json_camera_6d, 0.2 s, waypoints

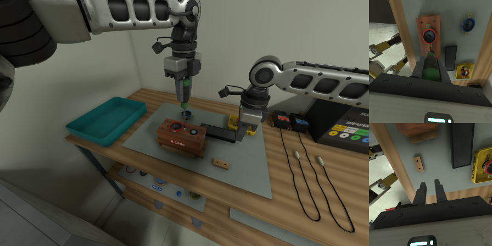R 189 40 423, 0 77 64, 36 -59 72, 22. L -1 -92 412, 0 76 65, 64 -50 58, 29. Base. Head 0 40. Camera 1295, 0 -77 -64
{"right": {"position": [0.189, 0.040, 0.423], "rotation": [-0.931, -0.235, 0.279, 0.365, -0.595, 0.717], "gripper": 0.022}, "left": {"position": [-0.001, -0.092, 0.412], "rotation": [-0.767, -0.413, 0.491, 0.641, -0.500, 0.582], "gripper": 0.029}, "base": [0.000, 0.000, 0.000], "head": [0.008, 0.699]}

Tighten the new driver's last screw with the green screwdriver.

{"right": {"position": [0.189, 0.040, 0.423], "rotation": [-0.931, -0.235, 0.278, 0.365, -0.593, 0.718], "gripper": 0.022}, "left": {"position": [0.000, -0.088, 0.417], "rotation": [-0.344, -0.605, 0.719, 0.939, -0.228, 0.257], "gripper": 0.000}, "base": [0.000, 0.000, 0.000], "head": [0.008, 0.699]}
